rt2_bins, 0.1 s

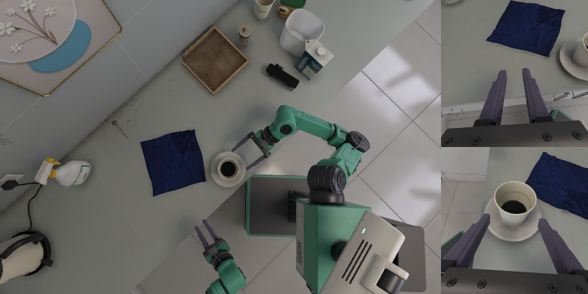R 319 -268 103, 60 51 -62, 65 -76 0, 80. L 465 -11 153, 50 -55 -67, -74 -67 0, 25. Camera 401 -214 1148, 0 -9 -100, -100 -3 0

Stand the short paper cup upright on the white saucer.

0 123 124 137 128 128 128 0 128 128 128 128 128 128 174
